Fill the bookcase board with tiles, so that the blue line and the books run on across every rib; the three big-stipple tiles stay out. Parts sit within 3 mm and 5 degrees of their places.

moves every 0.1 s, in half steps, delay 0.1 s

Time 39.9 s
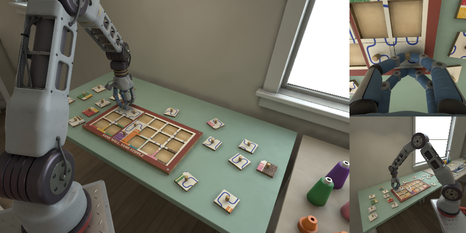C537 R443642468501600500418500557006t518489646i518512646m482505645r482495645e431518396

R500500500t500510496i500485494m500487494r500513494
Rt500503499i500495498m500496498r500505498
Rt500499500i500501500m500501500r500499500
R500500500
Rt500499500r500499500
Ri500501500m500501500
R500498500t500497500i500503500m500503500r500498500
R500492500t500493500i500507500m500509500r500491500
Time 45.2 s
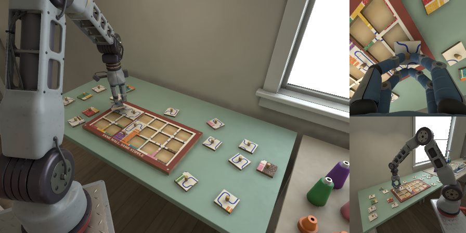C537 R442632459503600498467503594006t518489646i518511646m482506646r482496646e428511386

R598498403496554496500
R597500405496554496500
R597500405496554496500
R594500404494552497500
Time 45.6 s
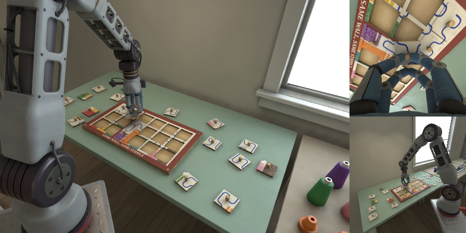C537 R462632439504600495505505600006t518489646i518511646m482506646r482496646e436507376

R593498409494550497500
R585500415494548497500
R571504429494540497500
R554508444496532498500
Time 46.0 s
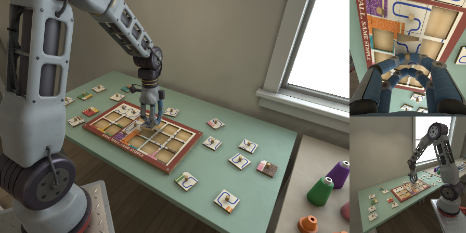C537 R481632420503599490540508591006t518489646i518511646m482506646r482496646e443505368

R535514465499520499500
R521516481499510499500
R507512493499504499500
hold
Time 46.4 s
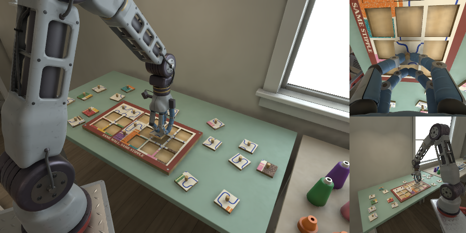C537 R490634411502599488555509583006t518489646i518511646m482506646r482496646e447505366

hold
hold
hold
R503512500
R504522499
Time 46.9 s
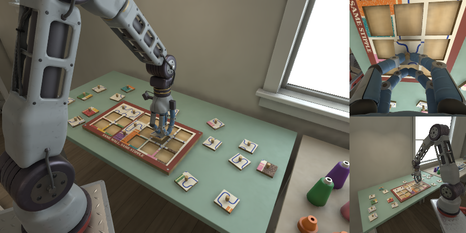C537 R490635411502599488555509583006t518489646i518511646m482506646r482496646e447506367

R503524500
R500516500
R500510503
R500506503
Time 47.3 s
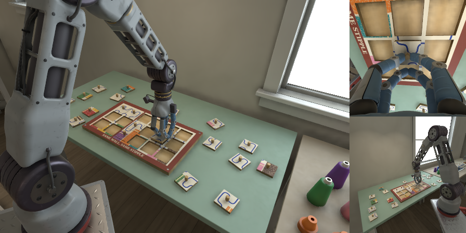C537 R491639411502599488555509583006t518489646i518511646m482506646r482496646e449507369

R501506501507502502500
R502510496514502503500
R502510493517500503500
R500510494515500502500
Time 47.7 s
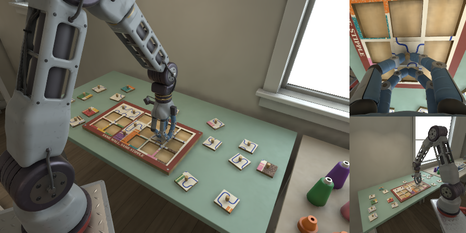C537 R491641411501600493556506583006t518489646i518511646m482506646r482496646e450507368

R500506497510500502500
hold
hold
hold
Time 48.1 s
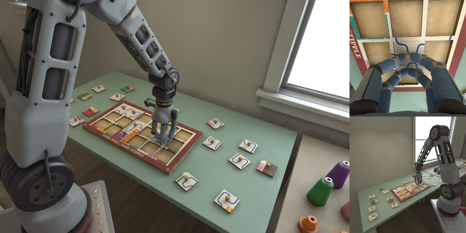C537 R491642411499600500556501583006t518489646i518511646m482506646r482496646e451507366

Rt500507498i500491497m500491496r500510496
R499500499t500499500i500499500m500499500r500501500
Ri500501500m500501500r500499500
hold
Rt500499499i500501499m500500499r500499499
Rt500499500m500501500
